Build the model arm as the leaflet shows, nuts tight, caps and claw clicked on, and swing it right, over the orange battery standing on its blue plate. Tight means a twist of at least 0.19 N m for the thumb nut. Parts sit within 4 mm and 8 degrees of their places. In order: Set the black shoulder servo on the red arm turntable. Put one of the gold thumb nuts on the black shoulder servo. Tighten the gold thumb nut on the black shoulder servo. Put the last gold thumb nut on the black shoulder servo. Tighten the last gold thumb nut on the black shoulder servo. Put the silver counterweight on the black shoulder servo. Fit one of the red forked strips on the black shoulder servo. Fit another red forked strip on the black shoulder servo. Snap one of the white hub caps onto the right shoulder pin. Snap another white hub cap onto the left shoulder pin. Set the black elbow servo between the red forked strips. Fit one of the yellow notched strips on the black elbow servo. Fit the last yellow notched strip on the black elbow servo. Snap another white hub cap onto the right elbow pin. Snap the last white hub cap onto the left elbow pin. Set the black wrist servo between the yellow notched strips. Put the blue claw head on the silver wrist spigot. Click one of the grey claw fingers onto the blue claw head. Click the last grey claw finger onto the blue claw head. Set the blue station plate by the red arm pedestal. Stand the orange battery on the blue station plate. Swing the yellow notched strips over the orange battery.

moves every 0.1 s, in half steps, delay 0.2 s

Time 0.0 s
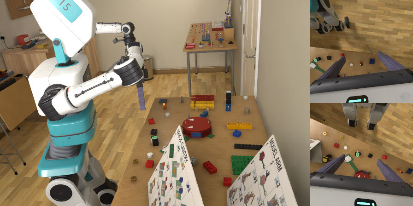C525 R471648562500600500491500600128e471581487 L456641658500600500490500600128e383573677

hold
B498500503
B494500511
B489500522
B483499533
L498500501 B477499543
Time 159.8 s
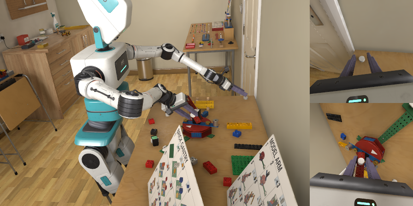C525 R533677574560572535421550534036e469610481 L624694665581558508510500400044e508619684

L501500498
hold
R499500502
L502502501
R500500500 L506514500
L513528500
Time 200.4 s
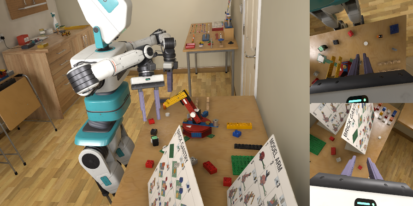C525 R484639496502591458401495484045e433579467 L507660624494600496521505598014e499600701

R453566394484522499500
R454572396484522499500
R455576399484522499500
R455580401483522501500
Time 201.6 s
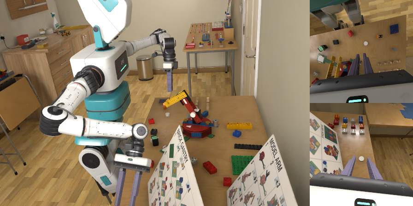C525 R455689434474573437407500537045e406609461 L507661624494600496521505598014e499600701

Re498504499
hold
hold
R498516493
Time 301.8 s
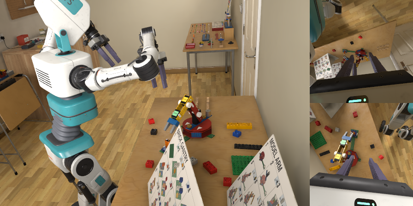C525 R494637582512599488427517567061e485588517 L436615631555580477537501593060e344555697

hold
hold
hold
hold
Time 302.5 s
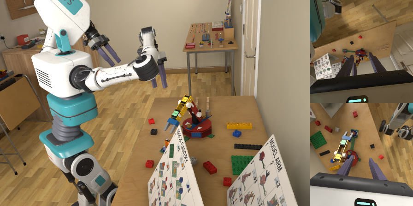C525 R494637582512599489427517567061e484588517 L436615631555580477537501593060e344555697

done
